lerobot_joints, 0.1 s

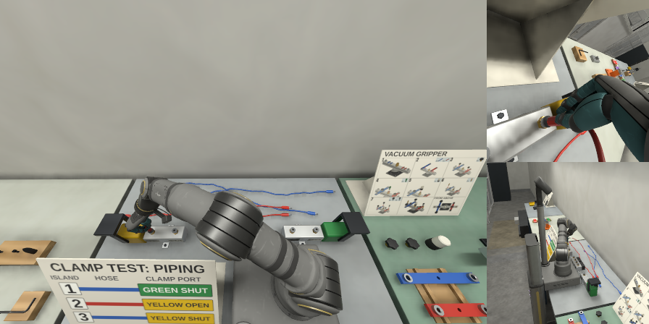R joints -75 38 -18 86 -121 -46 82, 225 506 109, 9 5 -99, -51 86 0, 0, tips 13 33 104, 18 42 105, 3 47 107. Torso joints 581. Base. Camera 17 160 700, 66 0 -75, -1 -100 0
{"j1.pos": -75.5, "j2.pos": 38.3, "j3.pos": -17.7, "j4.pos": 86.2, "j5.pos": -120.8, "j6.pos": -46.0, "j7.pos": 81.7, "grip.pos": 0, "thumb_x.pos": 12.9, "thumb_y.pos": 32.5, "thumb_z.pos": 104.3, "index_x.pos": 17.7, "index_y.pos": 42.1, "index_z.pos": 104.5, "middle_x.pos": 2.9, "middle_y.pos": 47.1, "middle_z.pos": 106.8, "t1.pos": 580.6, "forward.pos": 0.0, "left.pos": 0.0, "turn_left.pos": 0.0}

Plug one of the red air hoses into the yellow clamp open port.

{"j1.pos": -75.3, "j2.pos": 38.4, "j3.pos": -17.8, "j4.pos": 86.2, "j5.pos": -120.8, "j6.pos": -45.9, "j7.pos": 81.5, "grip.pos": 21, "thumb_x.pos": 11.9, "thumb_y.pos": 13.5, "thumb_z.pos": 107.3, "index_x.pos": 16.7, "index_y.pos": 66.1, "index_z.pos": 108.5, "middle_x.pos": 4.9, "middle_y.pos": 33.1, "middle_z.pos": 84.8, "t1.pos": 580.6, "forward.pos": 0.0, "left.pos": 0.2, "turn_left.pos": 0.0}
